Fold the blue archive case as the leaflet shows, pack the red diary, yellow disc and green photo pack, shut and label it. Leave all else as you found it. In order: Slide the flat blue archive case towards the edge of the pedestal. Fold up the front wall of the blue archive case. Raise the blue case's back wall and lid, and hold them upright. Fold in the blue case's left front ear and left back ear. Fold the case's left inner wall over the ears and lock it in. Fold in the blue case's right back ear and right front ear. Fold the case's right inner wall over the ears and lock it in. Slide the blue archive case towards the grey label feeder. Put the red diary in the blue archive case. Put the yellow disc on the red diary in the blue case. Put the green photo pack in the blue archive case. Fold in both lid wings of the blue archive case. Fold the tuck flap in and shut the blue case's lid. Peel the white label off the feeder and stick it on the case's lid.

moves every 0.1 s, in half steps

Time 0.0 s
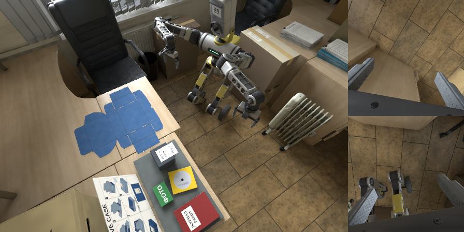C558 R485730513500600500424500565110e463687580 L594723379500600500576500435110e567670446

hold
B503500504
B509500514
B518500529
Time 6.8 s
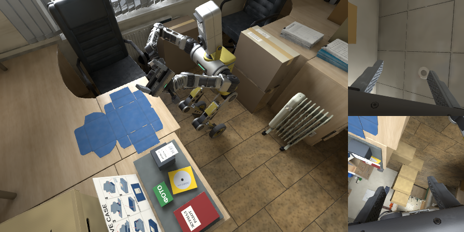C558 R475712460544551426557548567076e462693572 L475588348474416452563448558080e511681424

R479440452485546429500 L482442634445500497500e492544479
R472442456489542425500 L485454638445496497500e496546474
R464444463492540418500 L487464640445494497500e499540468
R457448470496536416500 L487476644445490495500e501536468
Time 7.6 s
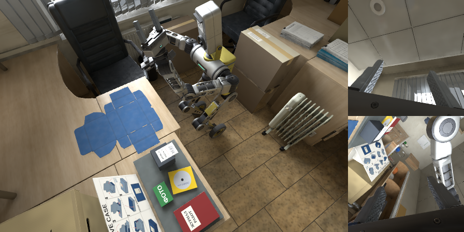C558 R457692447524499403581444521076e460698570 L469579409470408524550506586080e511695413

R438478486501520401500 L493530643440482504500
R437486488499514400500 L493540639440482506500
R437492490499512400500 L494548635442482505500
R437500490499508398500 L494560631440482507500
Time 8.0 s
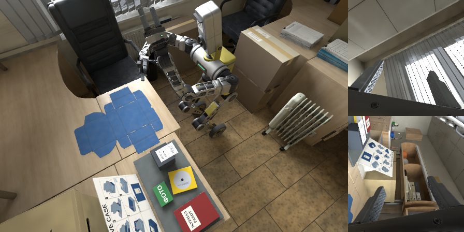C558 R443689444508487401522404515076e459701568 L467588439468424557538545581080e511697413

R437504490497508398500 L493572625441482511500
R433512488497508398500 L493582617439482514500
R432516486495506400500e490508483 L492590613439484514500
R432522484493508400500e488508477 L495598603439486516500
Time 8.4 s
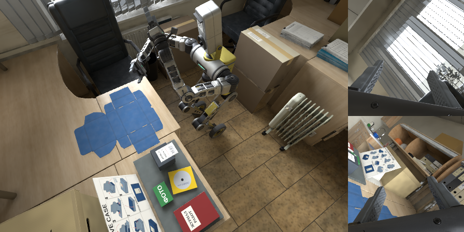C558 R429692442491483402450415519076e457703565 L466606465465453581522580556080e510699413

R428532483495510400500e490514475 L495606595439486518500
R428544481495512402500e487524469 L496614585437488518500
R428550479497516406500 L499618576438492520500
R430564476502520409500 L500624566438494522500
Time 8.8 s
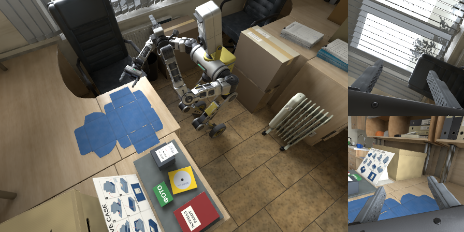C558 R413702437472494404409469528076e454707558 L465632483462487592505599516080e511702412

R431576474506524415500 L499628558438494522500
R439590475515528422500 L502632546438498522500
R448596479521530428500e491530443 L505634534438502522500
R460598484528532437500e489506441 L508636523438504524500
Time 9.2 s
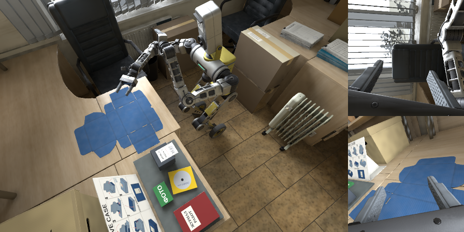C558 R401722432458526413414518547076e452718547 L466660492460523589488595470080e512706409

R473596488535532447500 L509636515438506524500
R486590495542530454500 L514636505436510522500
R496584502546528460500 L515634493436512522500
R507568509549528467500 L519632484438516522500e514504473
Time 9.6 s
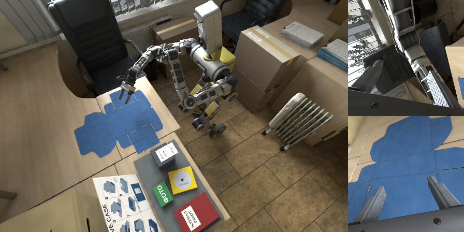C558 R399740431456564437434525571076e450716534 L469690492459555573469567433080e514708405

R513552515554526473500 L522630476438518522500
R518530520556524479500 L527628465438522520500
R522514524555520485500 L530624457437526518500
R516502519535512493500 L534618451437530518500
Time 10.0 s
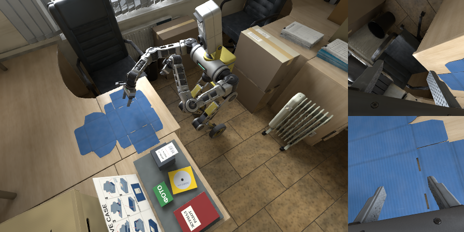C558 R403746435459587474449502586076e451708518 L474717485460577549448525418080e517710399

R507500507514504499500 L537612446437532518500
L543606440439536514500
L548600431439540512500
L552596427441544509500
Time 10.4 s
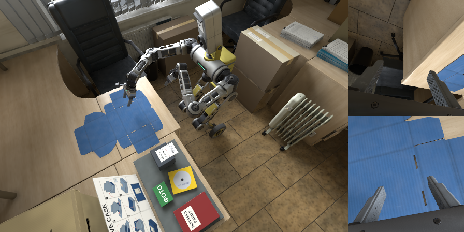C558 R403746436459588477450500587076e451707516 L484740471460589522426483435080e522710392

L550586431444542507500
L532552457464526503500
L513516485
hold
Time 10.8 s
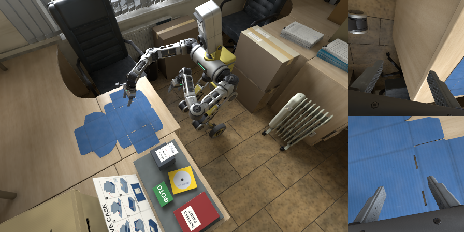C558 R403746436459588476450500587076e451707516 L490749463460591509418469452080e525710388

hold
hold
hold
R500538480
R501574464
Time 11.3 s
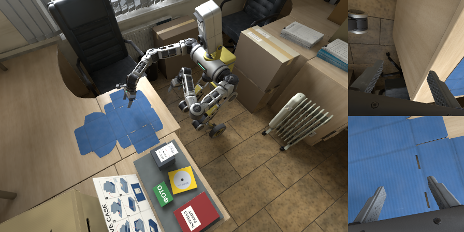C558 R403751433459588476450500587076e451708514 L490749463460591509418469452080e525710388

R503574470
R501544490
R500528500e500506500 L500500500
R502522502
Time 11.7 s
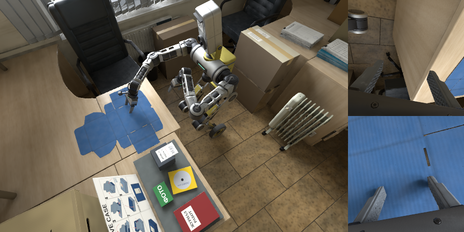C558 R403761431459588477450500587076e453713510 L490749463460591509418469452080e525710388

R515512515502498496500
R533510529505498491500
R544510540507500489500
R550510544507502489500
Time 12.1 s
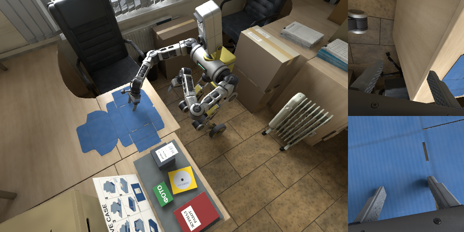C558 R410761436463590478449500586076e452714516 L490749463460591509418469452080e525710388

R555510549507500487500
R559512553509500485500
R561512557509500485500
R564512558509500485500e496500549
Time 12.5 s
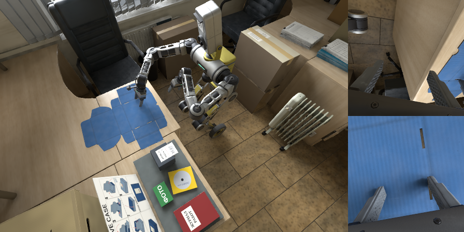C558 R422761447470594482449500586076e450714526 L490749463460591509418469452080e525710388

R566512558509500485500e498500546
R562512559511500485500e500500542
R562512559511500485500
R557512557509500485500
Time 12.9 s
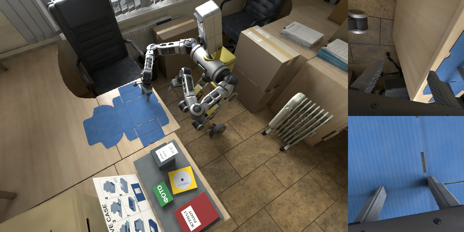C558 R435761458478597487449500586076e450714536 L490749463460591509418469452080e525710388

R559512553509500485500
R555512549509500487500
R550512544509500487500
R544512538507500487500
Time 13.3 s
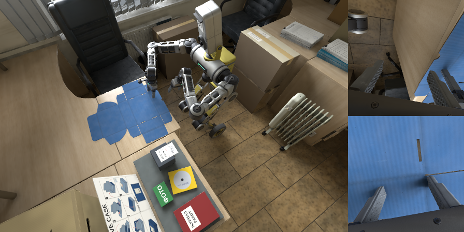C558 R445761467485598491449500586076e451714543 L490749463460591509418469452080e525710388

R526512526505500491500
R513510513
hold
hold
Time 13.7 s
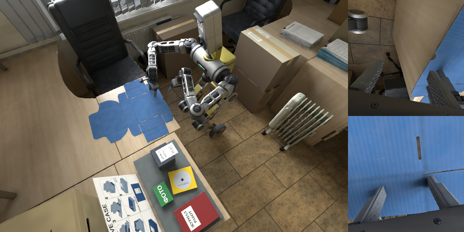C558 R447762469487599492449500586076e451714545 L490749463460591509418469452080e525710388

R502492502
R496474498
R472470482500504502500
R447480465498506504500e493484467
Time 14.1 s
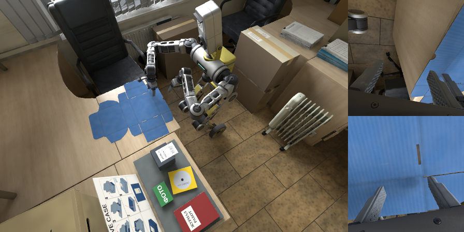C558 R443757466487599493451500587076e451713543 L490749463460591509418469452080e525710388

R425490447496506504500e493488450
R414496440497508506500e494490440
R421502445497508506500
R436506456497506506500
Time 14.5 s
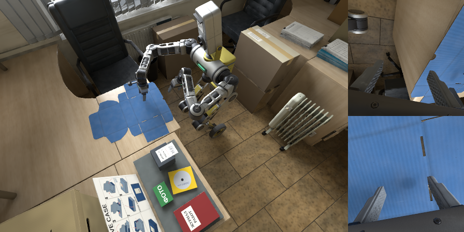C558 R427757455483598492455500590076e450711531 L490749463460591509418469452080e525710388

R461516473
R485528489
R496530498
R500524502
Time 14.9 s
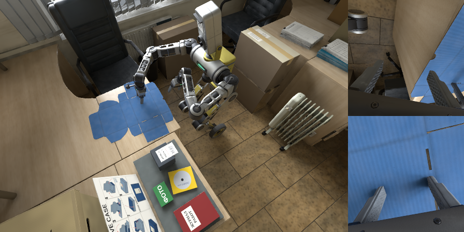C558 R423761452481598491456500590076e450713527 L490749463460591509418469452080e525710388

R515514509
R530514519502498498500
R541516530504494496500
R547516536503494494500
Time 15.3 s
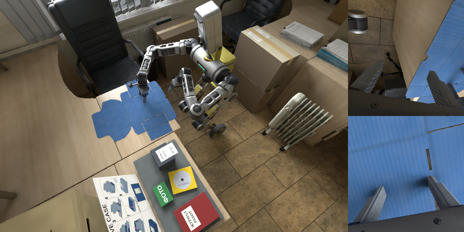C558 R429761456482598490454500589076e450714531 L490749463460591509418469452080e525710388

R552516537503494494500
R552516539505494493500
R552516537505494491500e503502536
R552516537505492493500
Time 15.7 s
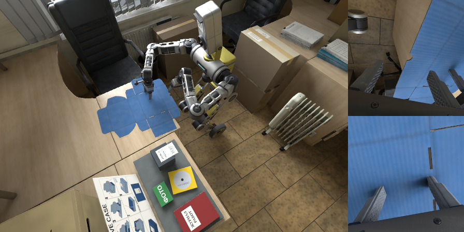C558 R439762463485598491450500587076e450714539 L490749463460591509418469452080e525710388

R547516534503494494500
R541516530503494494500
R526516520
hold
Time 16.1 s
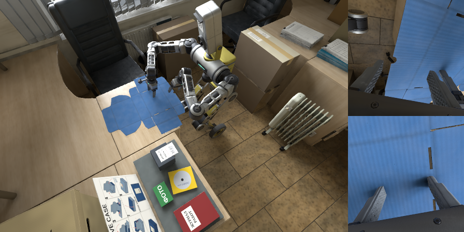C558 R445762467486599492448500585076e451714544 L490749463460591509418469452080e525710388

hold
R507518505 L493530491500504500500
R507520505 L486558483500508500500
L484564481500508500500
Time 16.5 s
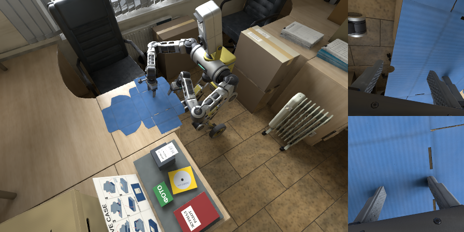C558 R445762467486599492448500585076e451714544 L488757461461591510416469455080e527714386

L486554483500506500500
L489536487500504500500e513510489
L487516489
L485494491500502500500
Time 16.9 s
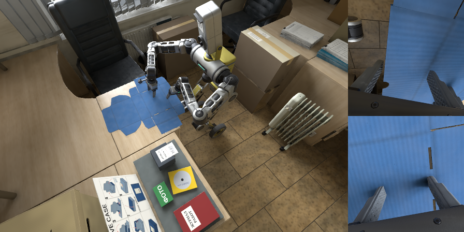C558 R445762467486599492448500585076e451714544 L485763458461591511415469457080e530717384

L485480491
L483462494
L479448490
L468442485
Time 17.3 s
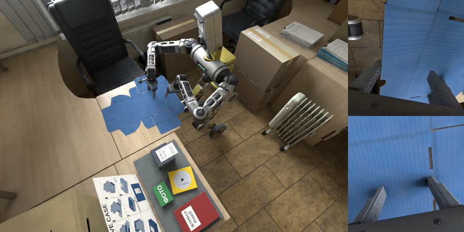C558 R445762467486599491448500585076e451714544 L483755457462592512414470458082e530713383

L458444482
L454454482
L458468482
L466486483
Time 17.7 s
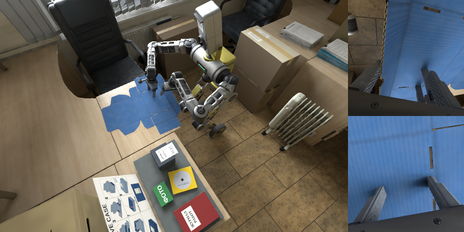C558 R445762467486599492448500585076e451714544 L476746453462592512414470458081e529708383

L473504486
L475524488
L479536490
L487528493
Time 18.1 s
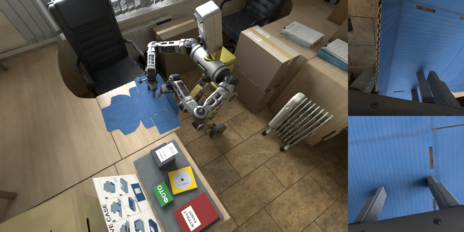C558 R445762467486599492448500585076e451714544 L472751451461591512415470458081e529710383

hold
hold
L496502496
L498502498498498500460
L511508505498500500460
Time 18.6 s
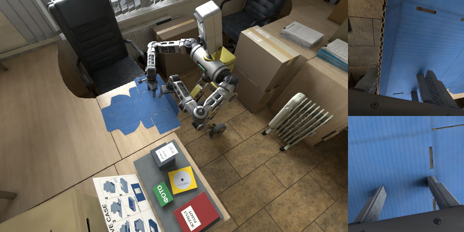C558 R445762467486599492448500585076e451714544 L472752451461591511415469458072e529711383

L525512514500502500460
L530512515500500502460
L530512517500500500467
L515506511
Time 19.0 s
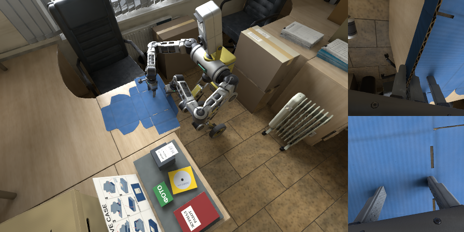C558 R445762467487599492447500585076e451714544 L478754454461591511415468459003e530712383

R505512506
R503470512 L504508504503500494500
R504418520 L502512502507500489500
R498384522496500498500e500450518 L498518500509500485500
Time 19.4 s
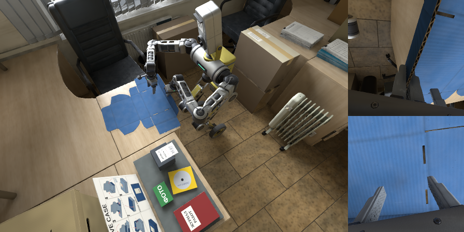C558 R446750470488599492448501585076e451711545 L478754455463592512414471459003e529712383

R492386525488496497500e503452534 L496526498510500481500
R477404532472488497500e514470569 L492532497514500477500e502522502
R463422540457482494500 L489536493514498475500e502522502
R454434542447480491500 L487532491514498477500e500516504
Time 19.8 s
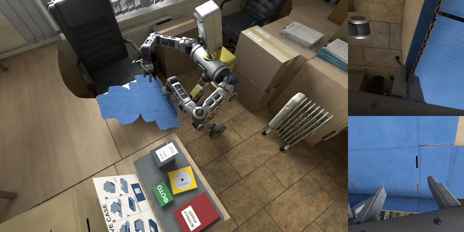C558 R441732476492596472441518579076e454704559 L476758454476595518410486458003e529714384

R452446543445478491500 L485530489512498481500
R450450541443476491500 L485524491511498485500
R451450539443476491500 L489518493509500491500
R448458529443478491500 L493514495506500495500
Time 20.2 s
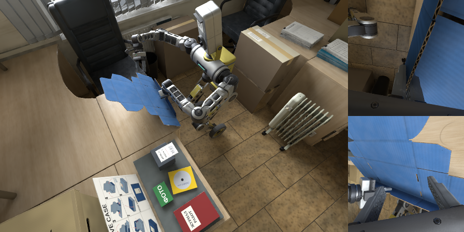C558 R430719487508572431432554549076e464707576 L474761453488596524410500456003e528716386

R447466517443478493500
R444480505443478493500
R441490493443478493500
R440500481441478491500
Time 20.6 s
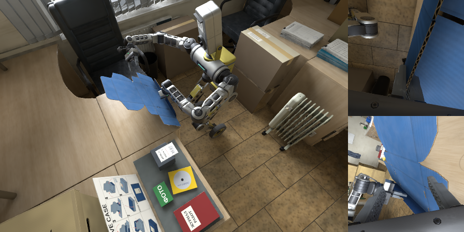C558 R417715487524537410431571510076e464713575 L474761453488596524410500456003e528716386

R440506477443478493500
R445508473447480493500
R455506470455482494500e463540385
R477506464470488497500
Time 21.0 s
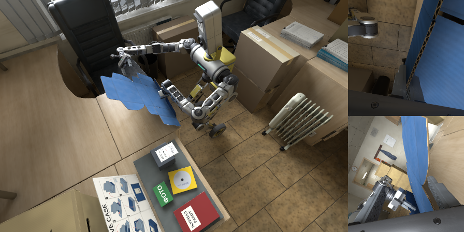C558 R407716483537504407435572477076e455723554 L474761453488596524410500456003e528716386

R498506458484494497500
R517500444494498499500e502524476
R528498431e506530483
R531498423e505524484
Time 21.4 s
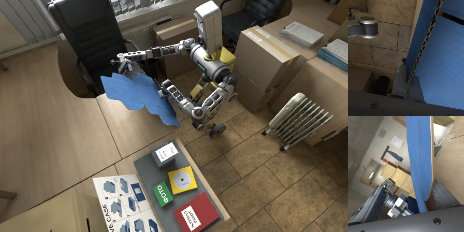C558 R411716469540496408436571469076e455728546 L474761453488596524410500456003e528716386

R529496427
R520500454
hold
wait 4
R498502498
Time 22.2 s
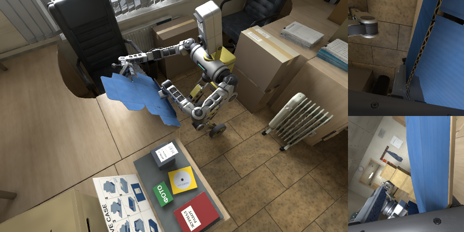C558 R414716461540496408436571469076e455730544 L474761453488596525410500456003e528716386

hold
R498502498
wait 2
R500500500500500500460
R500500500500500500460
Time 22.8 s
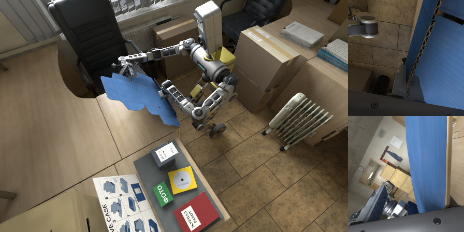C558 R414716461540496408436571469055e455730544 L474761453488596525410500456003e528716386

R498500500500500500460
R498500498500498500464
R500500498
hold
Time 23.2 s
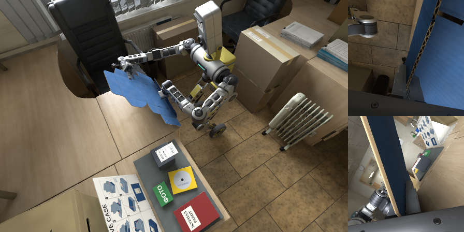C558 R414716461541496409436570468003e455730543 L474761453487596525410500456003e528717385

hold
R500502498502502500500
R500502498502502502500
R498504496499500508500 L502504500
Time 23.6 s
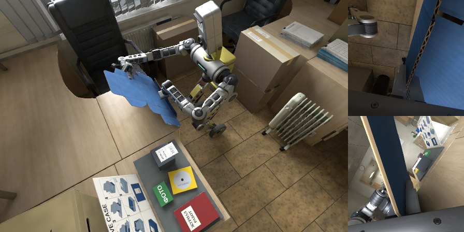C558 R414716461541495409436570468003e455730543 L474761453487596525410500456003e528717385

R497508494494500517500 L504502502498500500500
R497512494488498525500 L506496503498498502500
R500518496485498534500 L509490507498498502500
R508526497482498540500 L509484507496496502500
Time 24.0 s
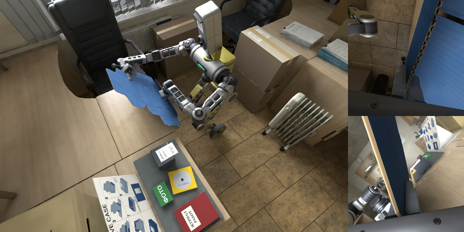C558 R413718460543494410426555461003e455731540 L475761454486596525411498455003e529716385

R516536501482496544500 L509480507496496502500
R524550504482494546500 L503476508496494504500
R533560507482494546500 L498474504497494506500
R539564512482494542500e520534522 L494478499495494507500
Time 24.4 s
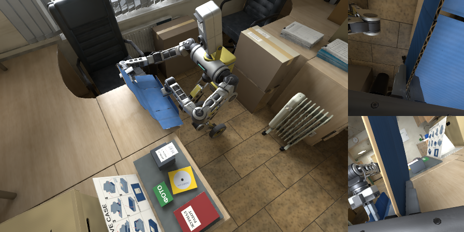C558 R417725461546495411414522454003e457736540 L478756456485596525411498454003e529715385

R538562517481496534500e523534528 L490484497493494507500
R532546515484496526500
R525526514486496519500 L489506495492494503500
R517528508
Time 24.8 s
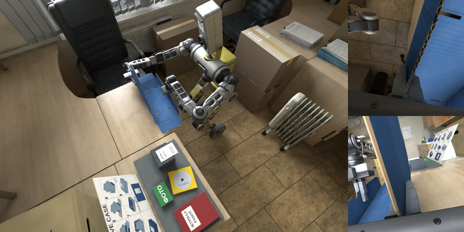C558 R423731464547495412412496453003e461740545 L478753456482595524411495454003e528713385

R508528503500496500500
hold
hold
R509528505
